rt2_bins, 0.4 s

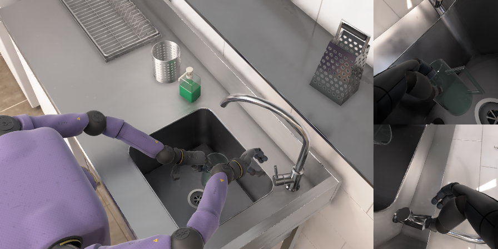R 749 -237 1034, 67 -48 -57, 62 78 7, 34, tips 17 15 105, 26 65 106, 7 65 106. L 671 -14 770, 30 -11 -95, -89 33 -32, 0, tips 17 -33 105, 26 -48 106, 7 -48 106. Camera 124 -771 2372, 31 50 -81, 84 -55 -2

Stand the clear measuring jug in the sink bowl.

0 128 128 128 128 128 128 148 128 128 128 128 128 128 128 128 128 129 128 107 128 128 128 255 128 128 128 128 128 128 128 128 128
